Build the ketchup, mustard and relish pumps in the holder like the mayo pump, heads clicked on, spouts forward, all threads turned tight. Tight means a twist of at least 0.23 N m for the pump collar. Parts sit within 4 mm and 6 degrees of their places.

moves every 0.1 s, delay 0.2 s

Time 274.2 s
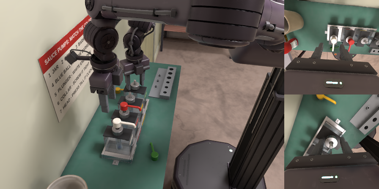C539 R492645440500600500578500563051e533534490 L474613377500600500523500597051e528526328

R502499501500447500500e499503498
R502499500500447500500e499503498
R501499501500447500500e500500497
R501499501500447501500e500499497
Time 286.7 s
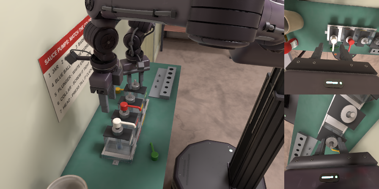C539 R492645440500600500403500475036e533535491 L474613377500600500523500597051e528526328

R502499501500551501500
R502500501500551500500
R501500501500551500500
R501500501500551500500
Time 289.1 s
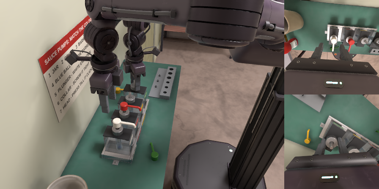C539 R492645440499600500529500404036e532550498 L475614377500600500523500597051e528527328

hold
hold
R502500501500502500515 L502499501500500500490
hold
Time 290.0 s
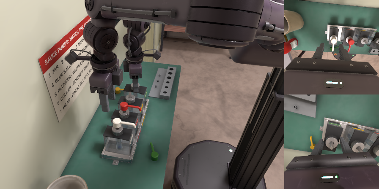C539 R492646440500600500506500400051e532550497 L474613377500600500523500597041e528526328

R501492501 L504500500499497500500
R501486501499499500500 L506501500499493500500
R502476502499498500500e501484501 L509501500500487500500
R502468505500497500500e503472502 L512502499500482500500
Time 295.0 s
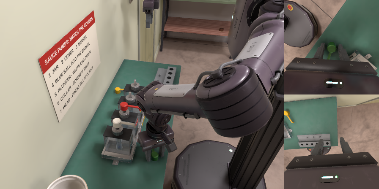C539 R509614529500600500522500597051e578522549 L511672371500600500407499464041e535558317

L501499500500500500460
hold
hold
hold
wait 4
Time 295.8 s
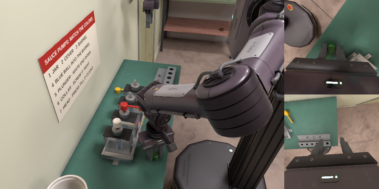C539 R509614529500600500522500597051e578522549 L511672371500600500407499464025e535558317

L500496500
L500490500
L501481500
L501472500
L501462500
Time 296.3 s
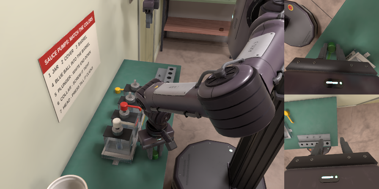C539 R509614529500600500522500597051e578522549 L511668371499600500407499464025e537557315

L501453501
L500448505500504499500
L498447511500510499500
L496452520500517500500e487485509
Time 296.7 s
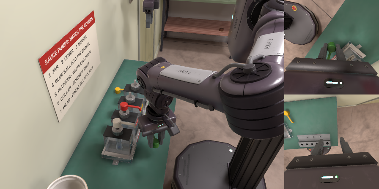C539 R509614529500600500522500597051e578522549 L511651372499600500407499465025e541553312

L493459530500524500500e474479519
L491468537500530500500e466470529
L490476541500534500500e465466535
L489482542500536500500e467467540
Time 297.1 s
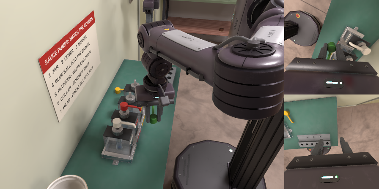C539 R509614529500600500522500597051e578522549 L507631384500600500400500500025e533543318

L490489542500536500500e470477541
L490494542500536500500e473485540
L490497542500536500500e475491541
L489498543501536501500e479492542
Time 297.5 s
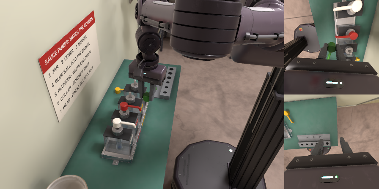C539 R509614529500600500522500597051e578522549 L503625401500600500412500547025e523533331

L489498542501535500500e483492542
L489498540501534500500e486493542
L491499538500533501500
L492501535500530501500
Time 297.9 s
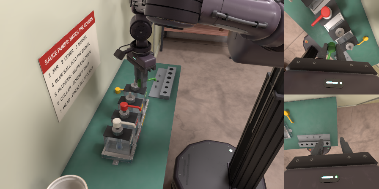C539 R509614529500600500522500597051e578522549 L498625420500600500449500586025e514529350

L493504529501526500500
L494508524501521500500
L495512518501516500500
L497512512500512501500e496509516
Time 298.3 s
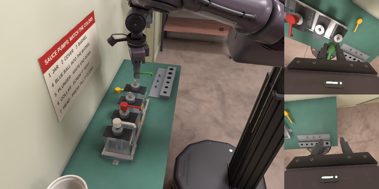C539 R509614529500600500522500597051e578522549 L494626435500600500490500599025e510527366

L499510507500508501500
L500506503
L500502501501501500500
hold
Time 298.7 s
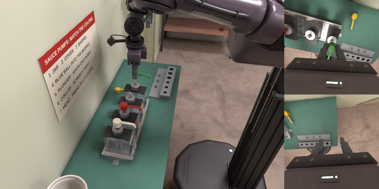C539 R509614529500600500522500597051e578522549 L493631440500600500506500600025e509530373

hold
hold
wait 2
L501499498
hold
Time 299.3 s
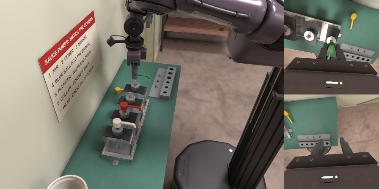C539 R509614529500600500522500597051e578522549 L493632440500600501506499600025e508531374

hold
hold
L500504499
L500508499
L500508499
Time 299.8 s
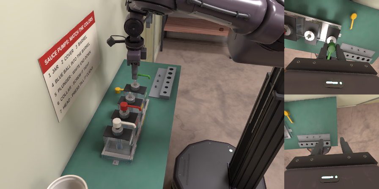C539 R509614529500600500522500597051e578522549 L492632440500600501506499600025e508531373

L500506499500500501500
L501506499
L501507499
L501509498
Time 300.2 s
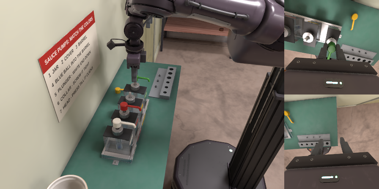C539 R509614529500600500522500597051e578522549 L492635440499600501507499600025e508533374

L501511498
R500500499 L501514498
L501516498
L501518498
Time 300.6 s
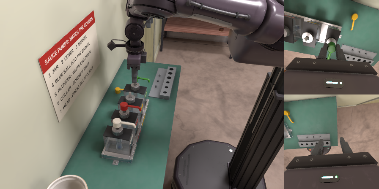C539 R510614529500600500522500597051e578522549 L492636440498600501506499600025e508533375

L501520498
hold
hold
L501512498
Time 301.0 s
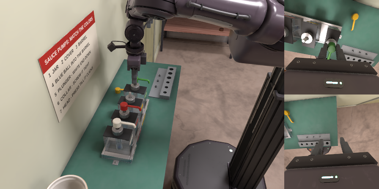C539 R510614529500600500522500597051e578522549 L492637440499600501506499600025e507534375

L501509498
L501505498
L501501498
L501500498
hold
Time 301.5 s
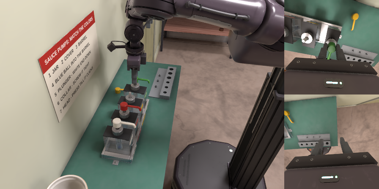C539 R509614529500600500522500597051e578522549 L492637440499600501506499600025e508534375

hold
hold
L500500498500500500516
hold
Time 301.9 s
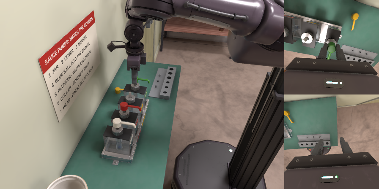C539 R509614529500600500522500597051e578522549 L492637440499600501507499600025e508534375

hold
L501500499
hold
L501500499
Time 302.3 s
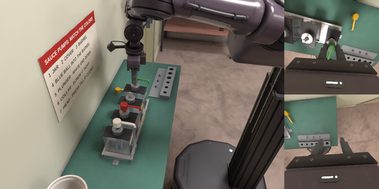C539 R509614529500600500522500597051e578522549 L492637440499600501507499600025e508534374

L501499499
L501493499
L501486499500499500500
L500478499500498500500
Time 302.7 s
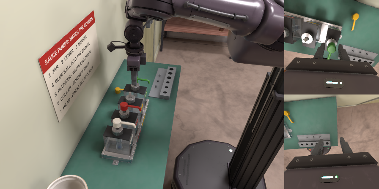C539 R509614529500600500522500597051e578522549 L492637440499600500507500600041e507534375

L500472500500497500500
L499472502500493499500
L499476503500488499500
L497483505500483499500e501495507
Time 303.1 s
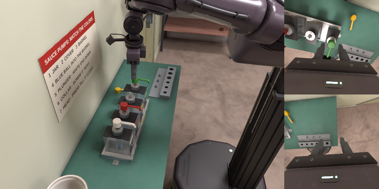C539 R509614529500600500522500597051e578522549 L492628440499600500504500600041e509530373

L495490507500478498500e500499509
L493497509501472498500e500500512
L492502510501468498500e499503513
L492505511501466498500e497509513
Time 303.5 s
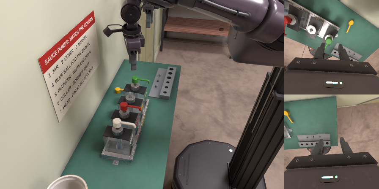C539 R509614529500600500522500597051e578522549 L490620443501600500478500598041e509527375

L492508511501465498500e496514511
L491511511502464499500
L490513511502464499500
L491514512502465499500
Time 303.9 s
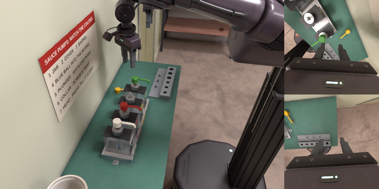C539 R509614529500600500522500597051e578522549 L486623448504600503433500574041e509530379

L491516512503465499500
L491517512503464500500
L490518511502464500500
L490519511503465500500
